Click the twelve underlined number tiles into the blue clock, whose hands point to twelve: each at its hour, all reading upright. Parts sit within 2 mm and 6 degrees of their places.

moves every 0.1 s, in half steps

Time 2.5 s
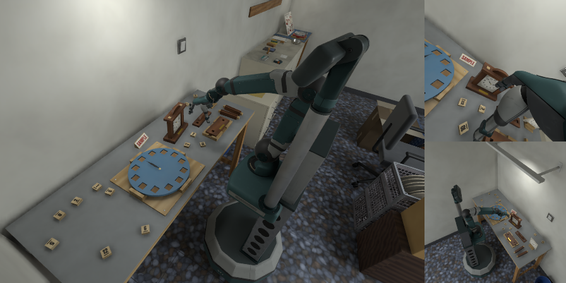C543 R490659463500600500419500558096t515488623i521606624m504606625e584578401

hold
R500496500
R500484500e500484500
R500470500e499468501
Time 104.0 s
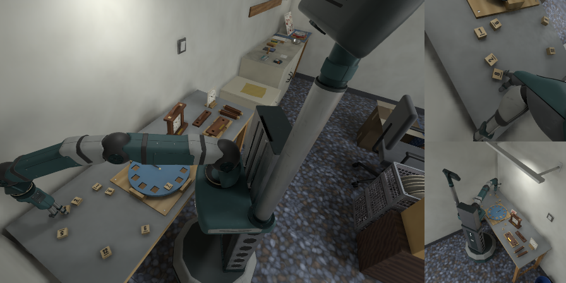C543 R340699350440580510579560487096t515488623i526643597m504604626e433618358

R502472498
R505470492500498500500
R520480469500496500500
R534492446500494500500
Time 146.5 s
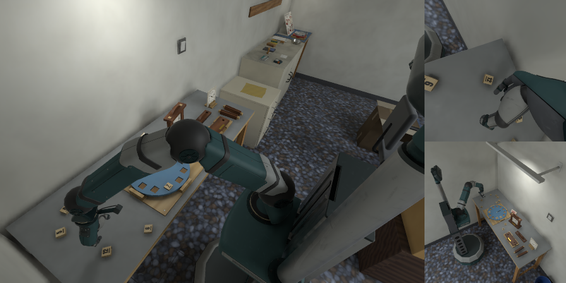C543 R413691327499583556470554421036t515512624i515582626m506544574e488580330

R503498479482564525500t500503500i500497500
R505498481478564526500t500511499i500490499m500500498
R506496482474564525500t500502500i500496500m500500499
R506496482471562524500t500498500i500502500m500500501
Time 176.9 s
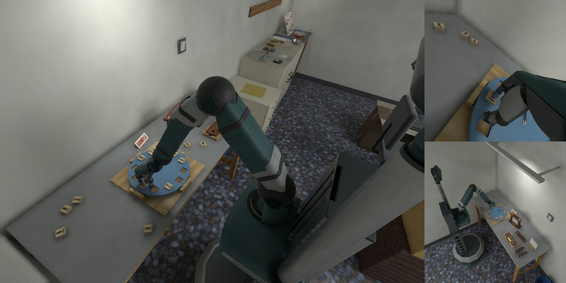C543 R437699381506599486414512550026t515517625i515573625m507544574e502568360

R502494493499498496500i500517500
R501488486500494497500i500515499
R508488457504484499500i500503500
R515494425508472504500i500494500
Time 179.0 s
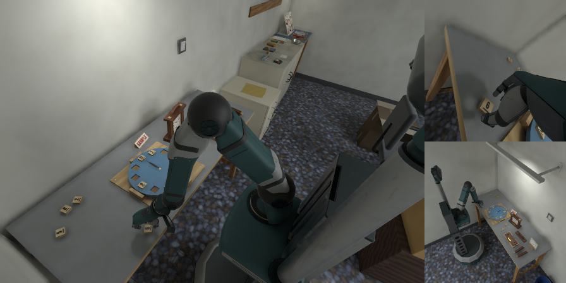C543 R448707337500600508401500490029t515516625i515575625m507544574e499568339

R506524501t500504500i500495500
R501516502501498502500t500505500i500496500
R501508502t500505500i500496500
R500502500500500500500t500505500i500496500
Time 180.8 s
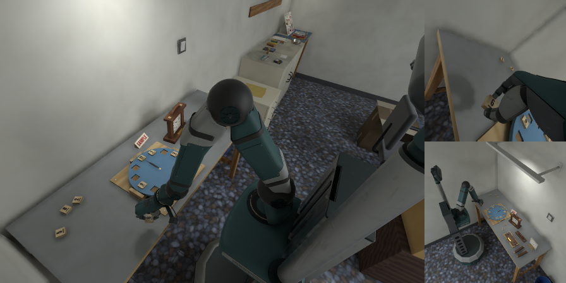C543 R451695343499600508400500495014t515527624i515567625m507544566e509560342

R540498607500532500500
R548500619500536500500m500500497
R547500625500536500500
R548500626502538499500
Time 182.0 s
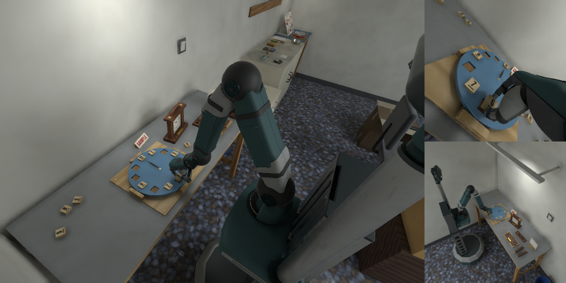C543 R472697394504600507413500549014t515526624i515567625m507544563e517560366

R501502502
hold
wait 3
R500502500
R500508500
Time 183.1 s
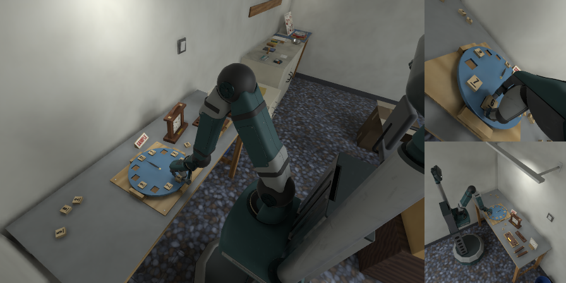C543 R472701394504600507413500549014t515526624i515567625m507544563e514562368

hold
R500502500
hold
hold
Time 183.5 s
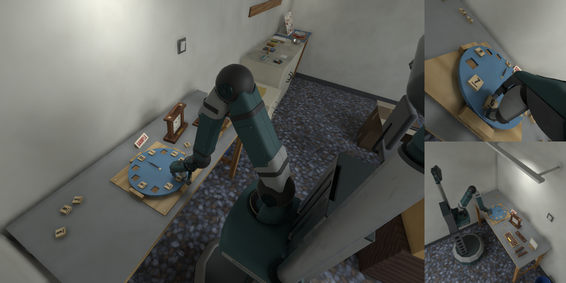C543 R472701394504600507413500549014t515526624i515566625m507544563e514563368

hold
hold
R500500500t500504499i501496499
Rt500499500i500499500
R500498500t500498500i500502500
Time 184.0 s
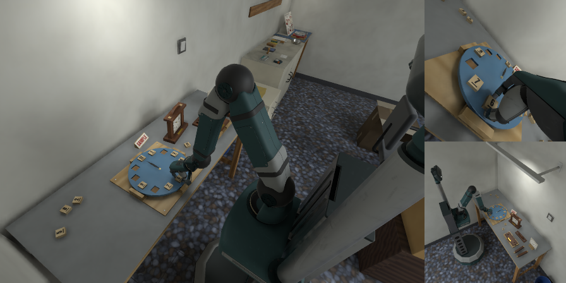C543 R472701394504600507413500549015t515525624i515567625m507544563e514563368

Rt500496500i500504500
R500494500t500495500i500506500m500500503
R500490500499500498500t500496500m500499506
R504486499t500498500m499500507
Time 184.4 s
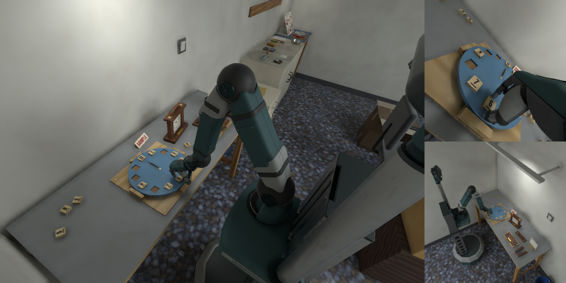C543 R472700394504600507413500549023t515520624i515572625m507543566e515562367

R507482496497500497500m499500506
R515486493494500490500m500500505
R519492492491500486500
R519496492491502486500m500500502
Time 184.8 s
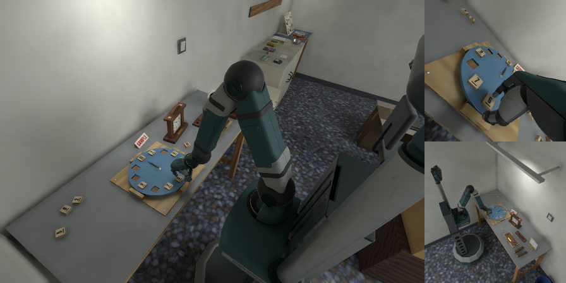C543 R475697393510599503413508549023t515520624i515573625m507543573e519559365

R518498493491502489500m500500502
R512506495
R504514499
R500520500499500498500
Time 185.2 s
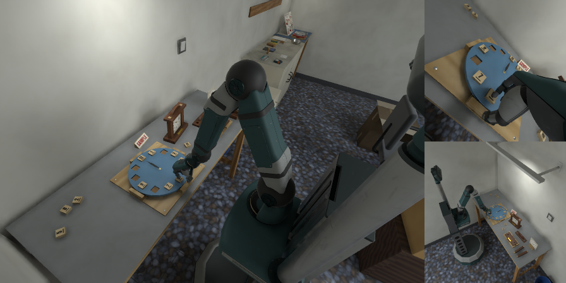C543 R478698391515599499414514549023t515520624i515573625m507543574e519559365

R500520500
R504520499
R506520498i500503501
R506520498i500504501
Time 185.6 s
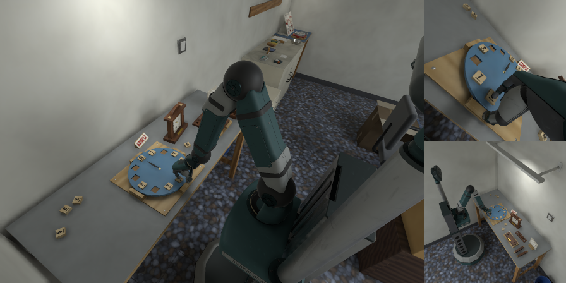C543 R477699392513599500414512549022t515520624i515570624m507543574e518559366

R506520498i500505502
Ri500506502
Rt500501500
Rt501495500i501514502
R506512498t500494500i501517502
R506504498t500494500i501519501
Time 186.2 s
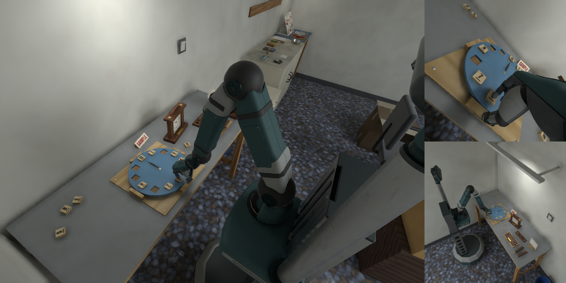C543 R477699392514599499414512550026t515517624i515572625m507543574e519559365

R504496502i501519501
R502488509499502498500i501518500
R509488532500510500500i500511499
R516494557500518503500i499495500
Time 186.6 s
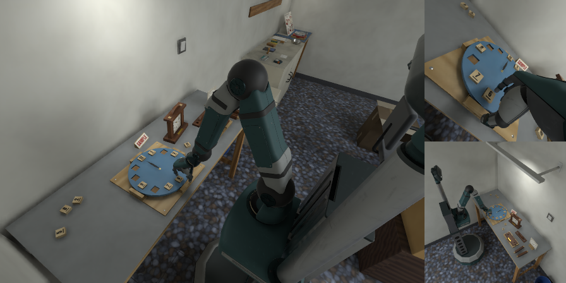C543 R478697394514599498416513552039t515513624i516591625m507543575e521558365

R524500584501528504500i499490500
R532500606501534504500i499490500
R538500617502536506500
R539500618504534507500i500498500
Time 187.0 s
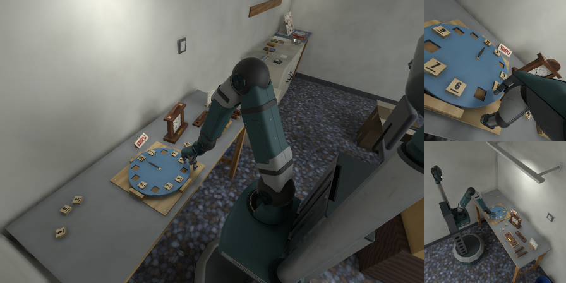C543 R484697415510599496430510571034t515513624i515581625m507543575e524560374

R539500621504534507500
R539500621504532507500
R540500620505528506500
R542500619505526506500
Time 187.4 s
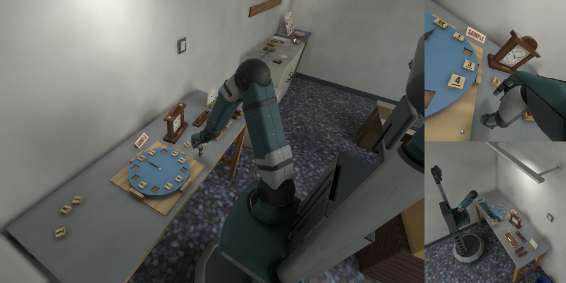C543 R491697440503600496448505585033t515513624i515580625m507543575e528565385

R538502614505526506500
R535508604505522506500
R529522578504516505500
R518534550504510502500
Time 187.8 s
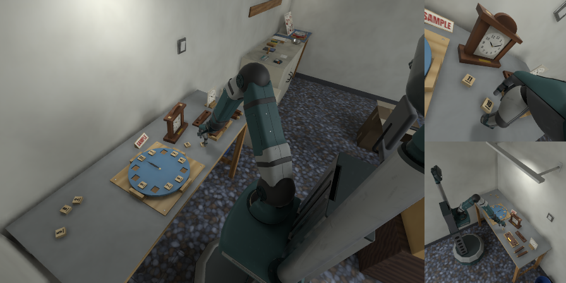C543 R498699462499600498463502593033t515513624i515580625m507543575e531571395

R511530525
R505520509
R504510502
hold
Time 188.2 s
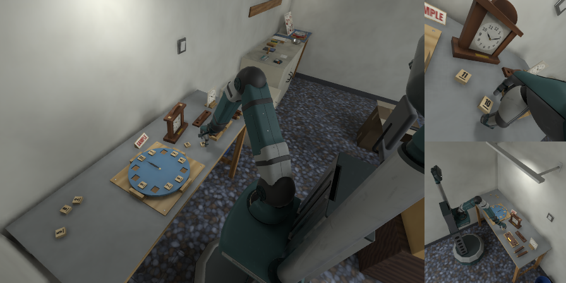C543 R499704465498600499464500593033t515513624i515580625m507543575e531575398

hold
R500500500
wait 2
R497502503500500500500t500504500i500495500
R495506504500498500500
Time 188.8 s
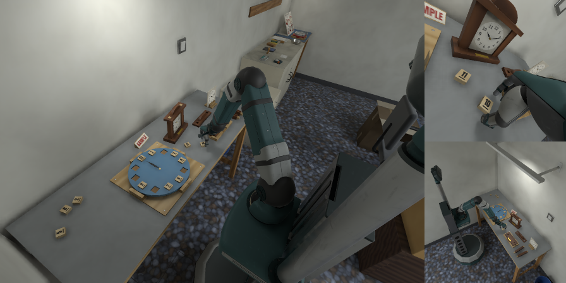C543 R499705465498600499464500593031t515515624i515578626m507543575e531576399

R494516505t500504500i500495500
R497524505502498499500t500504500i500495500
R498524501t500504500i500495500
R498516501t500504500i500494500
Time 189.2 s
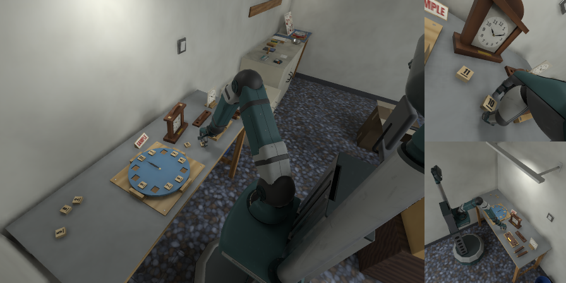C543 R498709466499600499463500593023t515520624i515572626m507543575e530579401

R500508500t500504500i500494500
R500502500t500504500i500494500
Rt500505500i500494500
Rt500505500i500494500
Rt500501499i500497499
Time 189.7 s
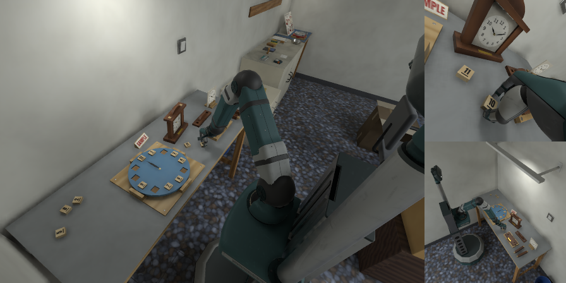C543 R498710466499600500463500593016t515524625i515566626m507543575e529580402

Rt500505499i501494498m500500498
Rt501510498i502491497m500500497
Rm500500497
R500498500t501511498i501491498m500500497
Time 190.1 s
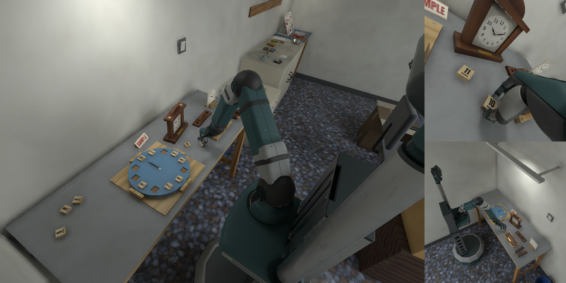C543 R498710466499600500463500593015t515524624i516564625m507543572e529580402

R500486500m500500497
R500470500m500500497
R499446498
R495430494500498500500m500500497
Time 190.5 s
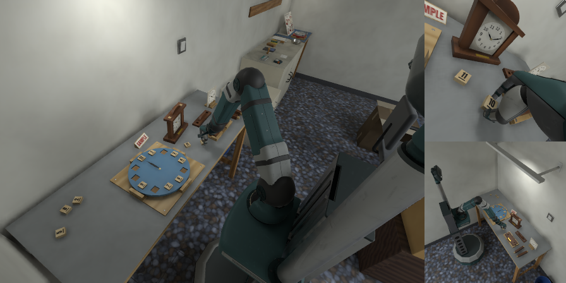C543 R498703466499600500463500593015t515524624i515565626m507543569e531575398

R478446477500494500500
R455472459498490501500m500500497
R432492437498484501500
R415498423498478501500m500500497
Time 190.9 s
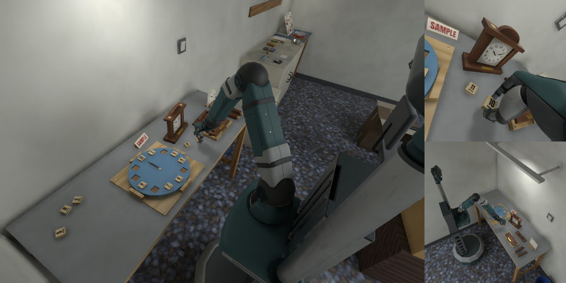C543 R489695458498600500456500590015t515524624i515565626m507543565e529569391

R407500414498476501500
R403500412498476501500
R401500410498476501500m500502499
R400500409497474503500
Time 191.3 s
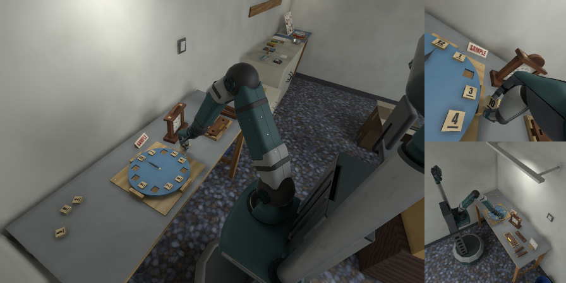C543 R469695439498600498440500580015t515524624i515565626m507544563e520568383

R400500406497474503500
R400500406497476503500
R402500408497476503500
R400500409498474501500
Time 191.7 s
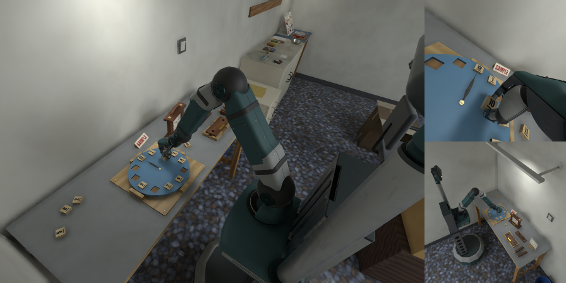C543 R448695420497600496426501567015t515524624i515565626m507545563e511568375

R402500408500476503500
R402500408498478504500
R410502414497480503500
R421502425498482501500
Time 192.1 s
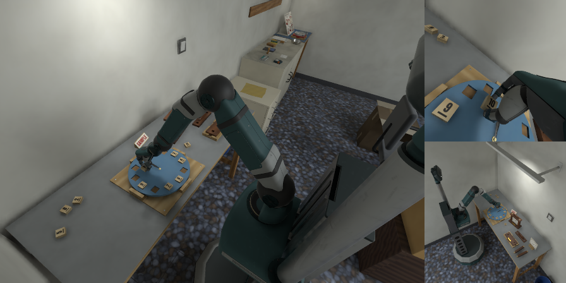C543 R428695402497600495416500554015t515524624i515565626m507545563e502572368

R446506448498488501500
R470510470498494501500
R488510486
R496506495
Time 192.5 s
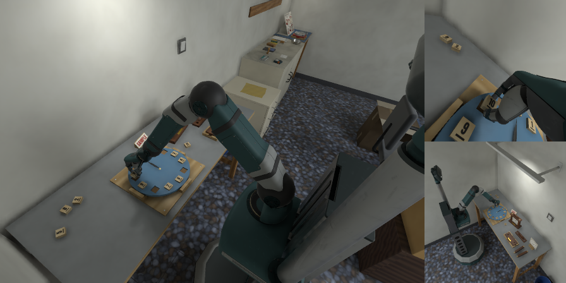C543 R421697395497600494413500549015t515524624i515565626m507545563e498574365

hold
R499502498
hold
R500500500
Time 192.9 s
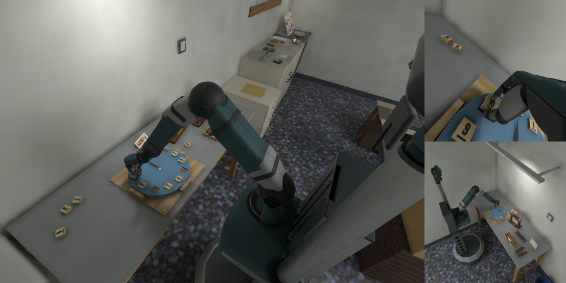C543 R420697394497600494413500549015t515524624i515565626m507545563e497575365

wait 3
R498502501
R498506501
R500512500
R500514500
